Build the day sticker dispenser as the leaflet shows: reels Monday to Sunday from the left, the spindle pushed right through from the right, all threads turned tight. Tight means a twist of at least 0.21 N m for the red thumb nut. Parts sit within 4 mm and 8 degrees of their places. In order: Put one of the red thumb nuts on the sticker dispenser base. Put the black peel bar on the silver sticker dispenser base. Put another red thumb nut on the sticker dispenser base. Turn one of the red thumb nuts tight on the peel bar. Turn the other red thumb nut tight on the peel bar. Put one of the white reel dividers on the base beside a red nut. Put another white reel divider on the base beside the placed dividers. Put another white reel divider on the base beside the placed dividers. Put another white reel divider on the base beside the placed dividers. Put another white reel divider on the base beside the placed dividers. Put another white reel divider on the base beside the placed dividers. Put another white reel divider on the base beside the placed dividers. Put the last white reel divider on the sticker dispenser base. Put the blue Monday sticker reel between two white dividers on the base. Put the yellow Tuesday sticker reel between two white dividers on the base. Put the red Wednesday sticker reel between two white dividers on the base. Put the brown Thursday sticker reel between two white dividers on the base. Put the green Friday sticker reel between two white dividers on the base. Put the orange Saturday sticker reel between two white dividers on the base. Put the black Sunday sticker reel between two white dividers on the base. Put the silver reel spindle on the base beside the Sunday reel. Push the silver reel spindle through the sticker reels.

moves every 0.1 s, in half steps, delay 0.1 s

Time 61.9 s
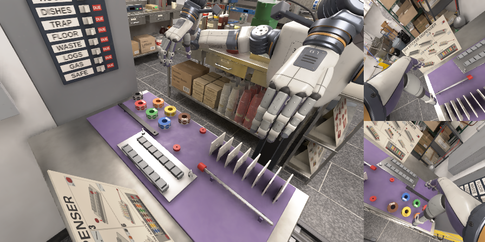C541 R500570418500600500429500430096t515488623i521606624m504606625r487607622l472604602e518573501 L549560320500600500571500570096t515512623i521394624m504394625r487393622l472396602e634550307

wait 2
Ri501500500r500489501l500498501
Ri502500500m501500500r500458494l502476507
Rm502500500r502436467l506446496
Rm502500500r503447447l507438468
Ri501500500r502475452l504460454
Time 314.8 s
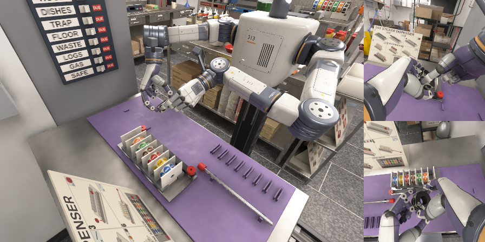C541 R488596380559574468420550467051t515512624i524579625m506578626r490543556l478542551e475568485 L491595380425565508528521594042t515493625i515415625m506457574r490460566l478460559e597582346

Rm500491498 Li500505500
Lt500497500
Lt500497500i500505500
Li501500500
Lt500497500
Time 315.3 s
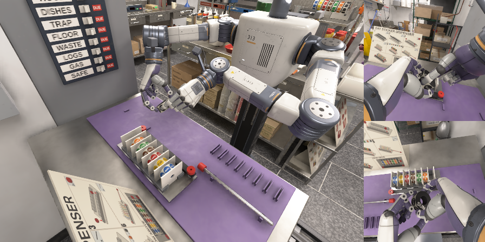C541 R488596380559574468420550467052t515512624i524579625m506578625r490543556l478542551e475568485 L491595379425566508528521594037t515489625i515419626m506457574r490460566l478460559e597582346

Lt500500499i500502500
Lt500495499i500508499m500500499r500500499
Rt500507500i500497500m500496499 Lt501490499i501513499m500500497r500500497l501500497
Rt501500500i500501500m500500501 Lt501488499i501514498
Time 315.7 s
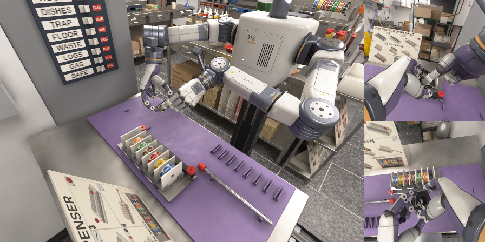C541 R488596380559574468420550467052t515512624i524579625m506578625r490543556l478542551e475568485 L491595379425566508528521594035t515488624i515420625m506457574r490460565l478460559e597582346

Rt500498500i500502500m500502500 Lt501487499i502515498m500500497r500500497
Rt500496500i500504500m500504500 Lt501486499m500500497r500500497l500500498
Rt500490500i500511500m500512499r500499502l500499501 Lm500500497l500500498
Ri500510500r500498506l501497503 Lm500500497r500500497l500500498
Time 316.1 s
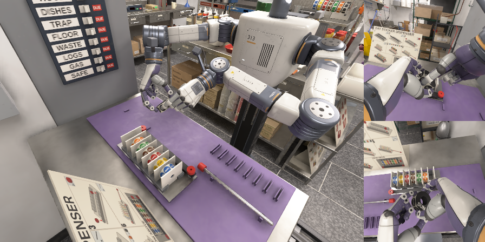C541 R488596380559574468420550467058t515509624i524582625m506581626r490543556l478542551e475568485 L491595379425566508528521594034t515488624i515422625m506457569r490460562l479460556e597582346

Rt500496500m500508500r500499504l501498505 Lm500500497r500500497l500499498
Ri500502500m500502500r500497504
R491488506r500498504l500500503 Lm500500497r500499498l500499498
R473466517
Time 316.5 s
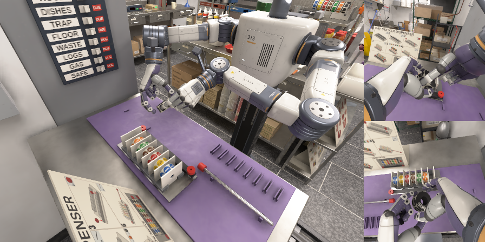C541 R488595380559574468420550467073t515503624i524591625m507591625r490541562l479539556e475568485 L491595380425566508528521594034t515488624i516422625m506457566r490460559l479459553e596582346

R455456535501496508500l500500502 L491500498497502494500
R447466554503490518500r500500502 L479504494491506485500m500499498r499499499l500499499
R457484555506488519500l500500502 L461506489485510476500
R477494533502492512500r500501501 L453508486482514471500
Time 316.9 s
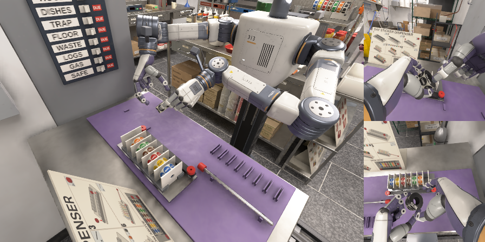C541 R479589388555579472418544464073t515503624i524591625m507591625r490540565l478539558e474565492 L489596379429570507532523592034t515488624i516422625m506456564r490459557l478459552e594579347

R488506523502492510500 L448510483482514469500m500499499r500499499l500500499e462456515
R484516537506486519500l501500501e499496537 L447512479480514467500e455454522
R478524557507480529500e500494553 L446512481480514467500e452460529
R474526570508478531500 L445510486480516467500e453462533
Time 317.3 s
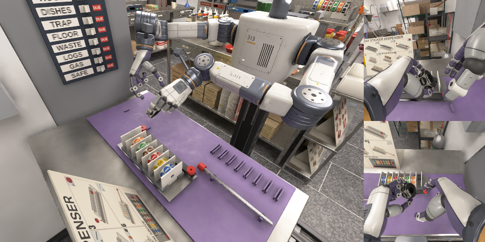C541 R475591395547585478416536459073t515503624i524591625m507591625r490540566l479539559e474564499 L479599375447585503546526585035t515488624i516422625m506455562r490458556l478458551e585571351

R472528570508478531500 L445510488480514467500
R474528568508476533500 L444510484480514467500
R473528566508476533500 L446516483480514467500
R474528568508478533500 L448520483480514469500
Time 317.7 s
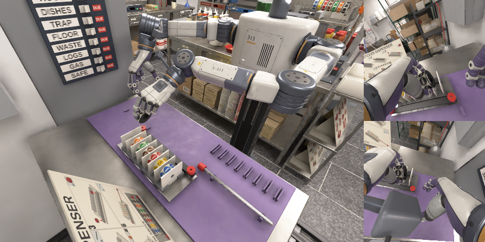C541 R469596409530595489418520447073t515503624i524591625m507591625r490541566l479539560e475565511 L468602372468595495560524576035t515488624i516422625m506455562r490458556l478458551e575565360

R474528568508478531500 L455526488483512473500
R476528569508478531500 L468532492488508480500
R479526561507480529500 L481532495492504489500
R483520550505482526500 L491524496495502495500
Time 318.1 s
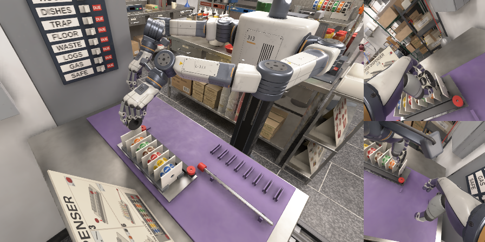C541 R463602423509600497424505435073t515503624i524591625m507591625r490541566l479539560e479566525 L461608369484598487570520569035t515488624i516422625m506455562r490458556l478458551e567565370

R490514532503488516500
L500504498
R499502504
hold
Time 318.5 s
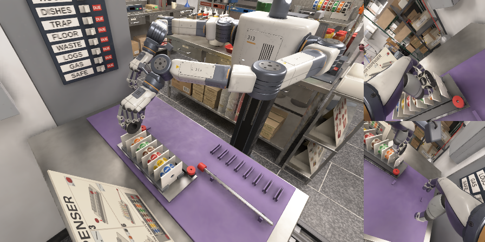C541 R461604429500600499428499430073t515503624i524591625m507591625r490541566l479539560e481566530 L460610369485598486570521568035t515488624i516422625m506455562r490458556l478458551e566566371

Lt502486498i500513498r500499499
hold
hold
Rt500512500i500489500m500488500 L502502498502498500500
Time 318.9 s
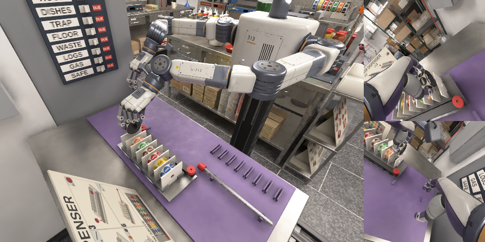C541 R461605429500600499428499430073t515503624i524591625m507591625r490541566l479539560e481566530 L460610369485598486570521568035t516488624i514422625m506455562r490457556l478458551e566566371

L501506496502496502500
Rt500512500i500489500m500488500 L499508496
Rt500510500i500488500m500488500 L500508498
Rt500509500i500488500m500488500 L500508500
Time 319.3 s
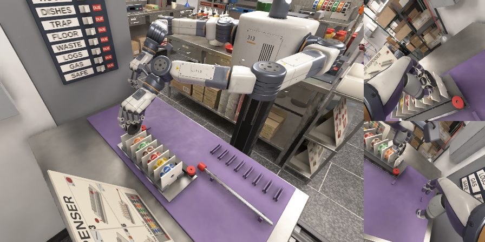C541 R461605429500600499428499430049t515515624i524579626m506578625r490541566l479539560e481566530 L460611368485598487569520570035t516488624i514422625m506455562r490457555l478458551e566567371

Rt500509500i500494500m500495500 L500510502
Rt500503500i500495500m500495500 L500516500
Rt500503500 L500526500t499486499
Rt500501500m500498500 L500542500e499516504
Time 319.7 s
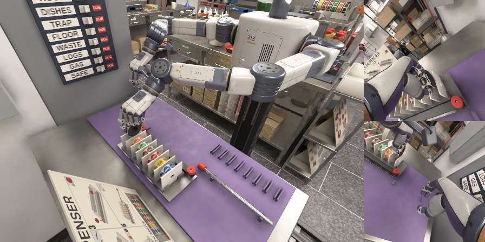C541 R461605429500600499428499430031t515523625i524569626m506569626r490541566l479539560e481566530 L460614368485598486569520570035t516488624i514422625m506455562r490457555l478458551e566568371

Rt501507499i499496499m500496499r500500499l500500499 L500554502e497520507
Rt500502500i500499500m500500499r500499500l499500500 L500556500
Rl500500501 L500552500
Rm500502500r500500501l500500501 L500538500
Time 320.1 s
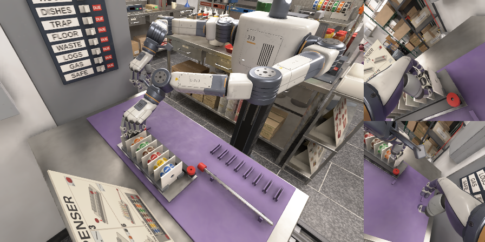C541 R461605429500600499428499430024t515527624i524566625m506566625r490540566l478539559e481566530 L460624368485598486569520570035t515488624i514422625m506455562r490457555l478458551e566573373

Ri500501500 L500524500
L500510500
L500504500
hold
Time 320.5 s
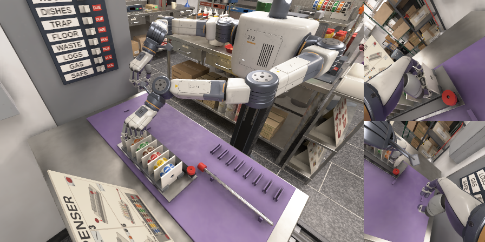C541 R461605429500600499428499430026t515526625i524567626m506568625r490540566l479539560e481566530 L460629368485598486569520570035t515488624i514422625m506455562r490457555l478458551e566575374

hold
Lt500493500i501507500
Lt500501500i500501500
Lt500502500i500498500
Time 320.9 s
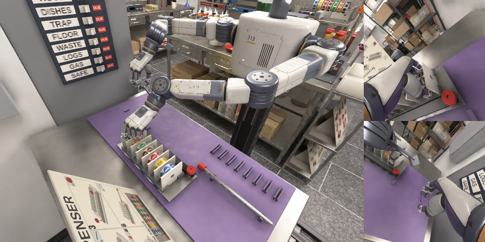C541 R461605429500600499428499430026t515526625i524567626m506568625r490540566l479539560e481566530 L460629368485598486569520570035t515488625i514421625m506455562r490457555l478458551e566575374

Lt500504500i500496500
Lt500508500i500491500m500501503r500501502l500501501
Lt500506500m500501506r500502506l501502505
Lt501503500r500501504l500501504
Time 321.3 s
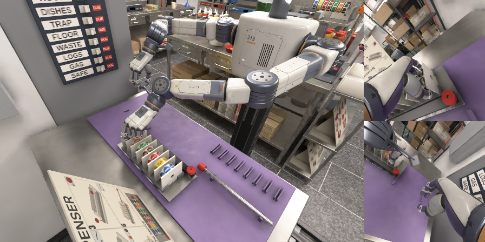C541 R461605429500600499428499430026t515526625i524567626m506568625r490540566l479539560e481566530 L460629368485598486569520570046t514495625i514413625m506456565r490458558l478459552e566575374

Li501499500m500500506r500503504l501502504
L500482500m500500506r500501505l501501504
L502448500t500499500l501501504
L517424493m500500503
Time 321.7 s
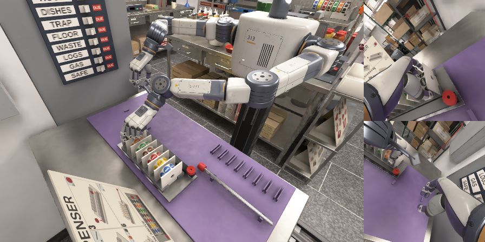C541 R461605429500600499428499430026t515526625i524567626m506568625r490540566l479539560e481566530 L460624368485598486569521570047t515495625i515412625m506456572r490460564l479461558e566573373

L547424481502500498500m500500502r500500502e539456438
L580442469503500495500l500500501e562462415
L602464459503500495500r500500501e578472406
R511502484500500502500 L612484455505500495500e593486408
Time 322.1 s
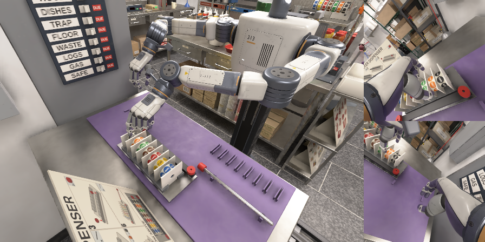C541 R461605429500600499428499430026t515526625i524567626m506568625r490540566l479539560e481566530 L474612363486598487569519570046t515495625i515412625m506456574r490460566l479461559e577566358

R530508462499500504500e488502468 L614488455505500495500e596488415
R550516438495500505500 L614490455505500495500
R563518419493500507500 L614488455505500495500
R571522412493500507500 L616490454505500495500
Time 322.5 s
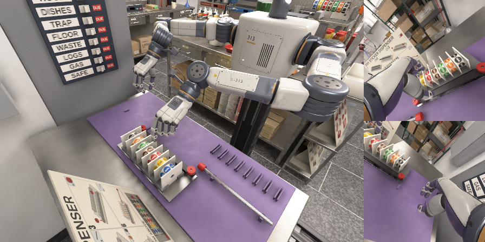C541 R469607418497600496428495431026t515526625i524567626m506568625r490540566l479539560e477567520 L497610354488599490570515570046t515495625i515412625m506456574r490460566l479461559e597564343

R573522409493500507500 L614490455505502493500e607490452
R571524412493500507500 L614490455e611486459
R571522412493498507500 L614488455503500495500e614484467
R573522411492498510500 L616490454505500495500
